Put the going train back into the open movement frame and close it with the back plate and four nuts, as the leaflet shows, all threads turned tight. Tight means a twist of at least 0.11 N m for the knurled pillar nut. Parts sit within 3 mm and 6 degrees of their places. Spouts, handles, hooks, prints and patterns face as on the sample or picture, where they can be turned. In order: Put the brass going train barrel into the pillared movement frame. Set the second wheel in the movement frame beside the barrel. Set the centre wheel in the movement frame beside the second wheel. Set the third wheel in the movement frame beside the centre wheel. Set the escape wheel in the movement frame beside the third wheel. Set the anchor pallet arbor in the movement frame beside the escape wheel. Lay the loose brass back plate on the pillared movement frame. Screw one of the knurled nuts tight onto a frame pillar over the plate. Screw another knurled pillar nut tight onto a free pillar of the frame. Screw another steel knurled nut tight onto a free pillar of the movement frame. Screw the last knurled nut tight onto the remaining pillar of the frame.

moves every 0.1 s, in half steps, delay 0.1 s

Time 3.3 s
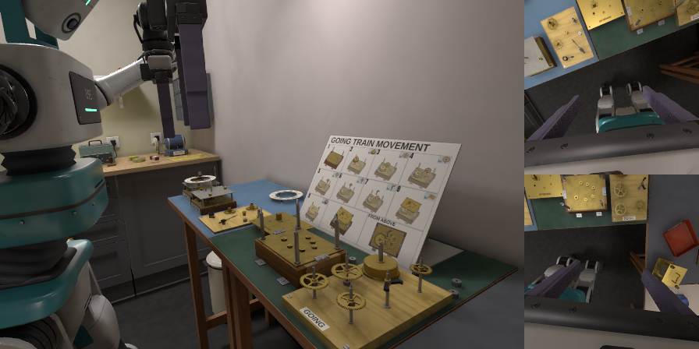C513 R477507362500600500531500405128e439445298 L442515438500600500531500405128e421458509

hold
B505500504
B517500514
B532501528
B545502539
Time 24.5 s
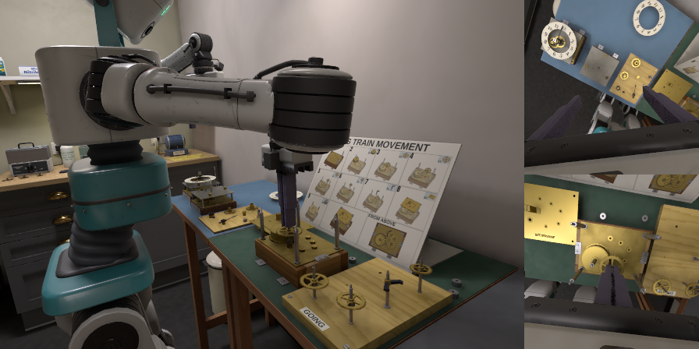C513 R511566409500600500550500413003e515503334 L453515513500600500592500461128e392470550

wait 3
R500500500500500500510
R500500500500500500509
hold
hold
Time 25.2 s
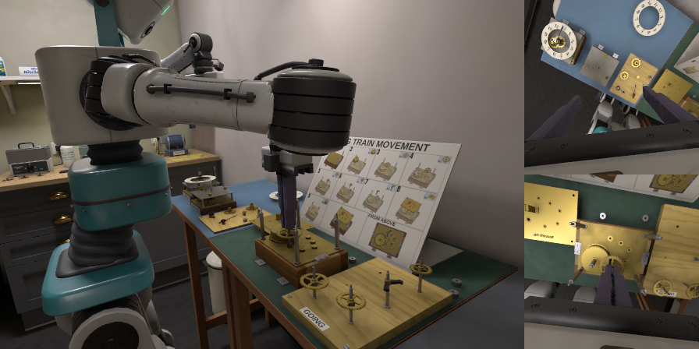C513 R511567409500600500550500413003e515503334 L453515513500600500592500461128e392470550

hold
hold
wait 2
R500488500
R500474500
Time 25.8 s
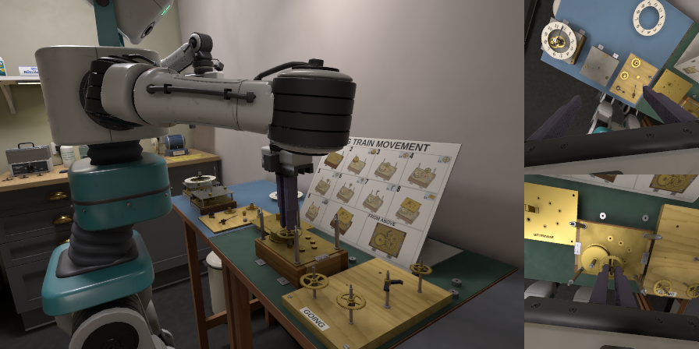C513 R511567409500600500550500413012e515503334 L453515513500600500592500461128e392470550

R500456498
R501444494
R504454479
R509470462
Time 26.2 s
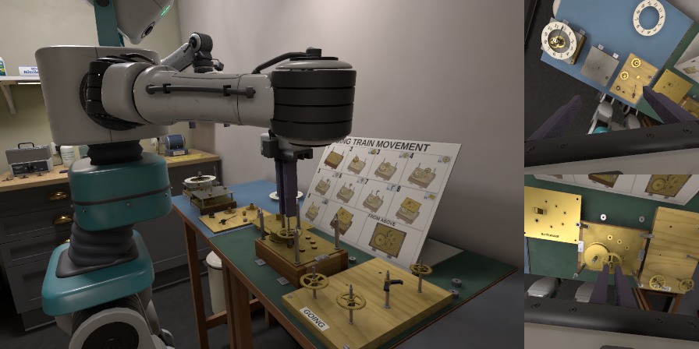C513 R512558409500600501550500413012e515500334 L453515513500600500592500461128e392470550

R516486436
R520496417
R522500406
R522502406
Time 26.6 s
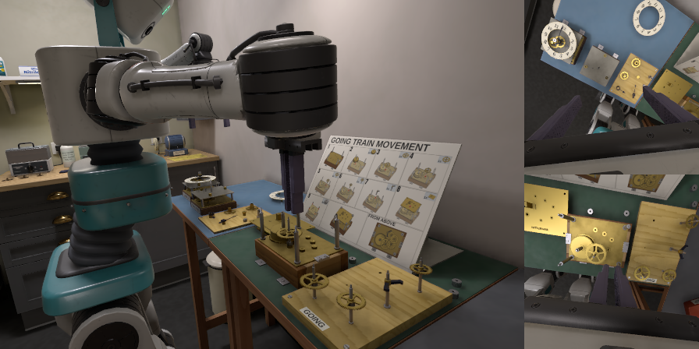C513 R515554395500600501550501413012e507497321 L453515513500600500592500461128e392470550

R519510413
R518522425
R512540449
R506554470
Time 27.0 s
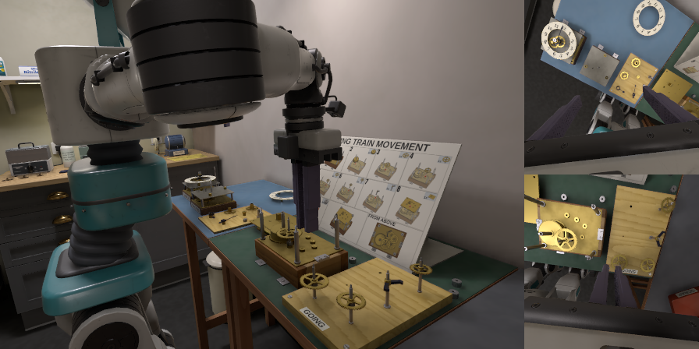C513 R519556376500600501550501413012e490492306 L453515513500600500592500461128e392470550

R504548487
R501532496
R500514500
hold
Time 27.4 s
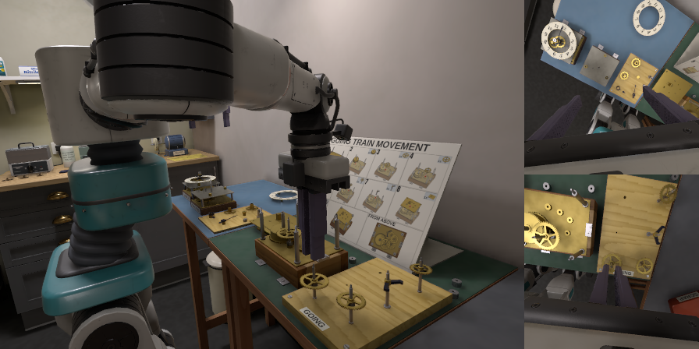C513 R519566372500600500550500413012e487492304 L453515513500600500592500461128e392470550

hold
R500510500
R500520500
R500528500
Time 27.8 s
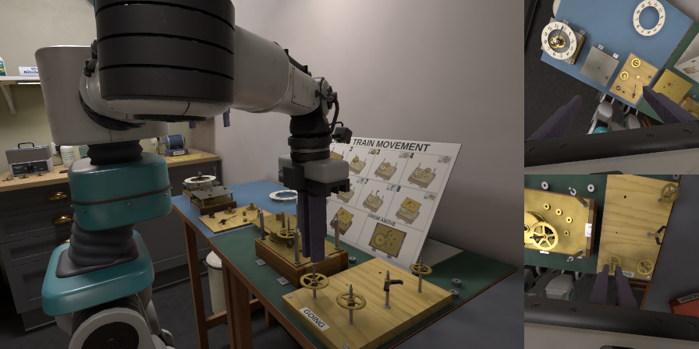C513 R519568372500600500550500413012e487492305 L453515513500600500592500461128e392470550

R500532500
R500528500
R500520500
R498512500
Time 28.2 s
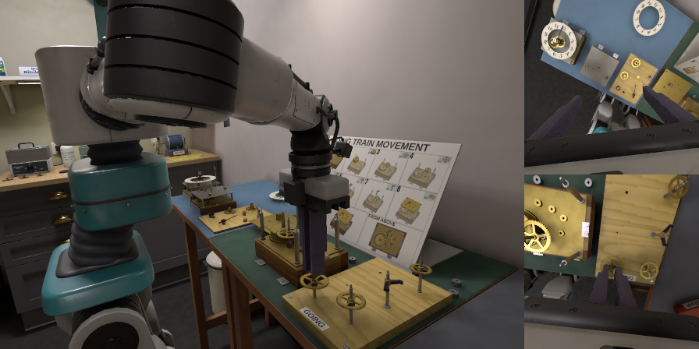C513 R520574372500600500550500413012e488492305 L453515513500600500592500461128e392470550

hold
hold
R500500500500500500488
hold
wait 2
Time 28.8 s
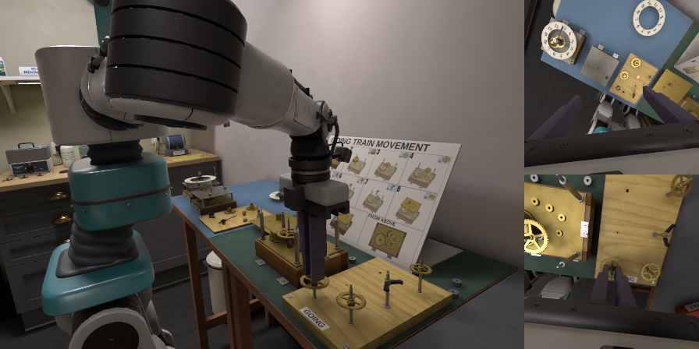C513 R519575372500600500550500413012e488493305 L453515513500600500592500461128e392470550

hold
hold
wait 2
R500488500
R500474500
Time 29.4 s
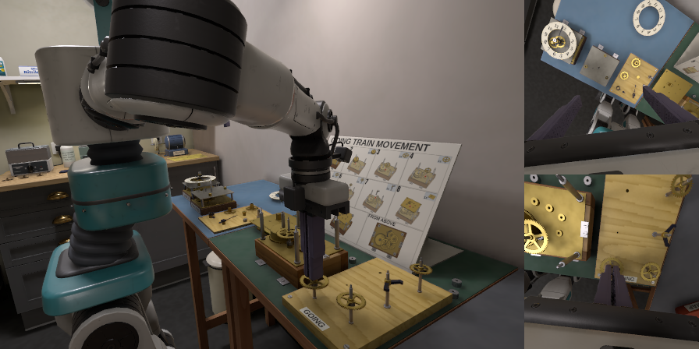C513 R519575372500600500550500413003e488493305 L453515513500600500592500461128e392470550

R500452500
R500430500
R502410500
R501402504
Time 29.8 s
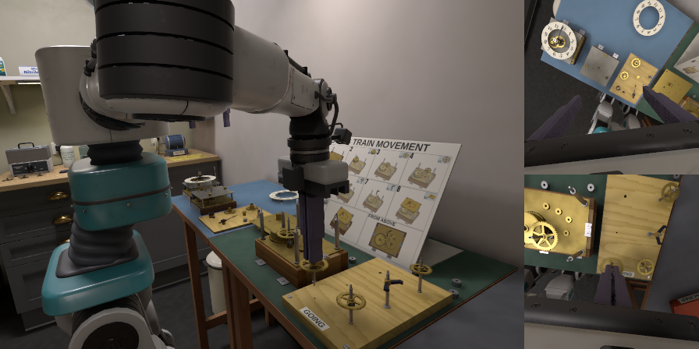C513 R519565372500600500550500413003e487491304 L453515513500600500592500461128e392470550

R498410519
R497428537
R498454564e571512551
R497478588e583512571
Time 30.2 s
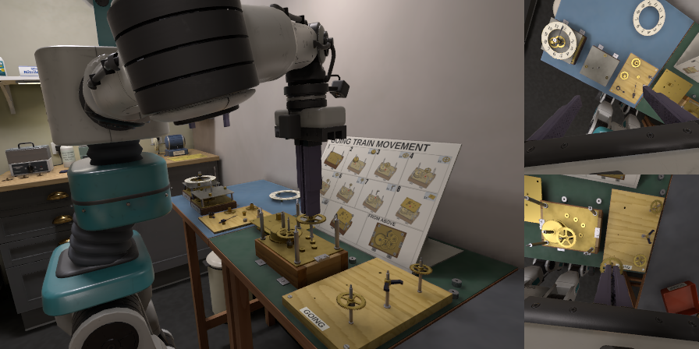C513 R519545376500600500550500413003e492492307 L453515513500600500592500461128e392470550

R493496599e584510583
R493510597
R495532576
R496552552
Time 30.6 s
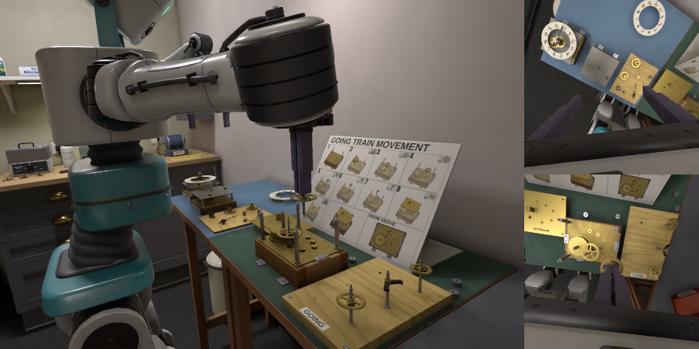C513 R518544397500600499550500413003e510495325 L453515513500600500592500461128e392470550

R497564525
R500566508
R500554500
R500534498
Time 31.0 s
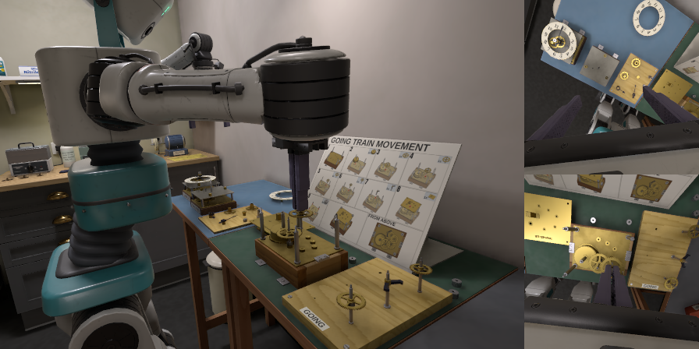C513 R518557404500600500550500413003e513500330 L453515513500600500592500461128e392470550

R500516500
hold
R500500500
hold
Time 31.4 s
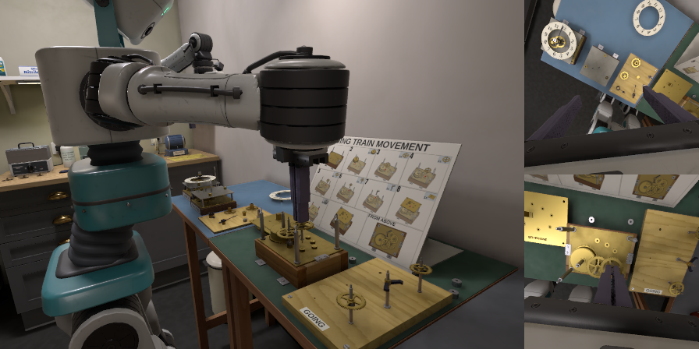C513 R518561404500600500550500413003e512501329 L453515513500600500592500461128e392470550

hold
R498506500
R498512500
R500516500
R500516500
R500512500
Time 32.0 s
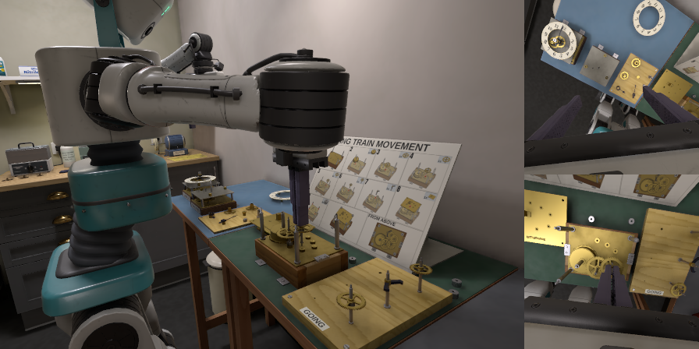C513 R518564404500600500550500413003e512502329 L453515513500600500592500461128e392470550

R500510500
R500508500
R500508500
hold
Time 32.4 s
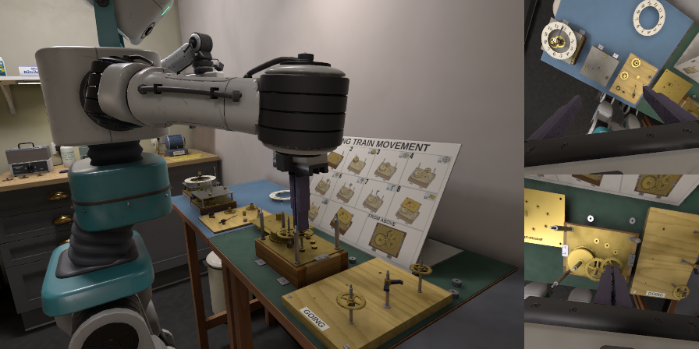C513 R518566404500600500550500413003e512503329 L453515513500600500592500461128e392470550

hold
R500500500500500500510
R500500500500500500509
hold
hold
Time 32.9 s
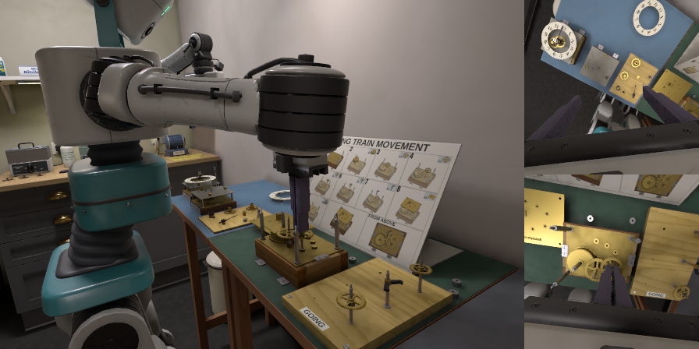C513 R518567404500600500550500413004e512503329 L453515513500600500592500461128e392470550

hold
hold
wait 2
R500488500
R500474500
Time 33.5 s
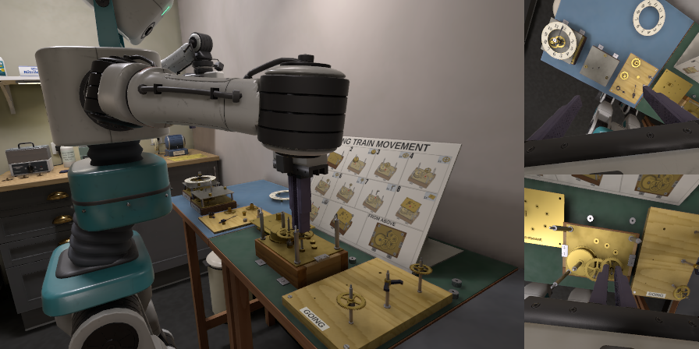C513 R518567404500600500550500413012e512503329 L453515513500600500592500461128e392470550

R500456498
R501446494
R508454478
R514470456
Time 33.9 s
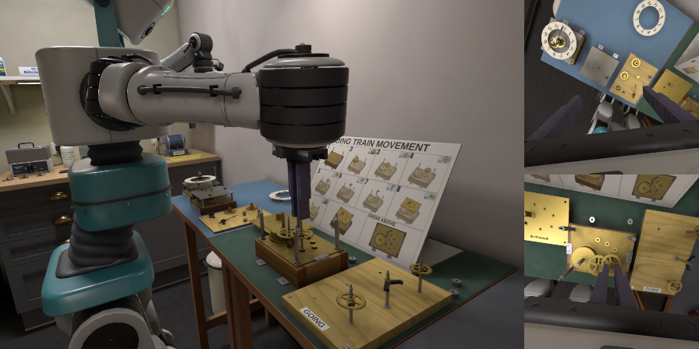C513 R518558403500600500550500413012e512500329 L453515513500600500592500461128e392470550

R519488433
R524498416
R526500407
R528500405
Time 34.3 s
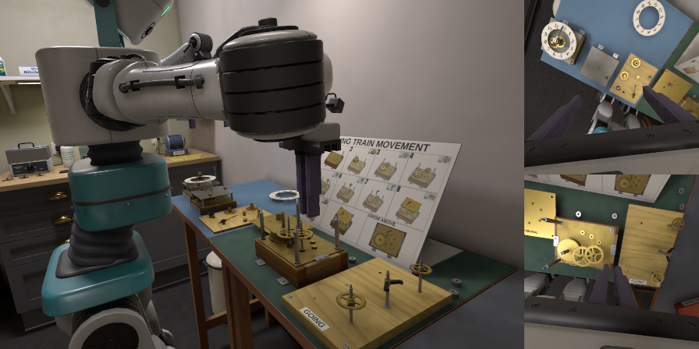C513 R522554389500600501550500413012e503496317 L453515513500600500592500461128e392470550

R530500402
R528502405
R526510413
R522522424
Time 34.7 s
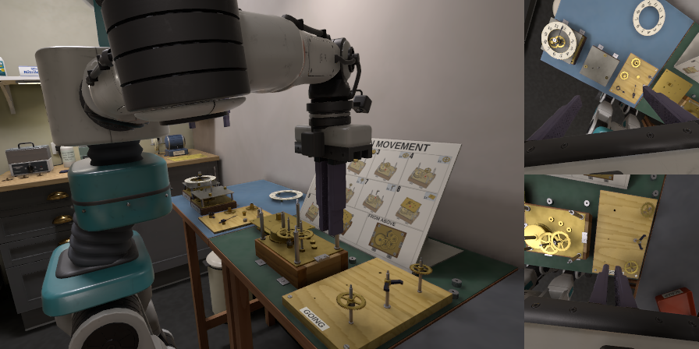C513 R528554368500600501550501413012e487491304 L453515513500600500592500461128e392470550

R516540446
R508554470
R504546487
R501532496
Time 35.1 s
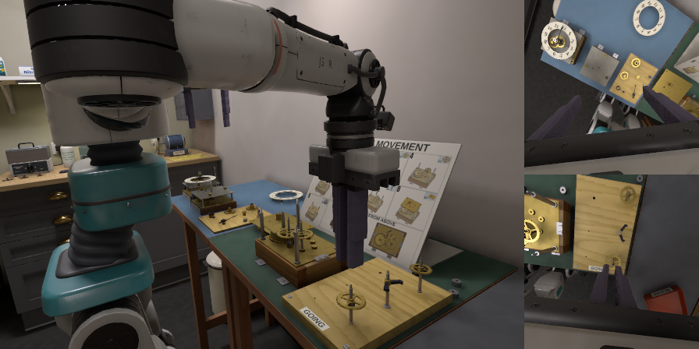C513 R531562355500600501550501413012e480488301 L453515513500600500592500461128e392470550

R500516500
hold
hold
hold
